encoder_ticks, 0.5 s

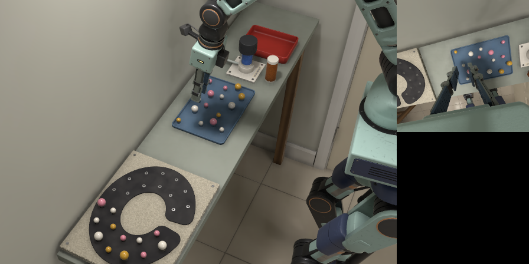R joints -20 28 -19 112 14 33 -3, 524 26 137, 16 -2 -99, -9 -100 0, 29. Torso joints 391. Base. Camera 164 1004 1108, 24 -63 -74, -94 -35 0
1821,2364,1826,3321,2204,2424,2018,29,391,0,0,2048

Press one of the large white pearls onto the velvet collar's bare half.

1924,2488,1879,3289,2282,2302,1911,29,391,0,0,2048
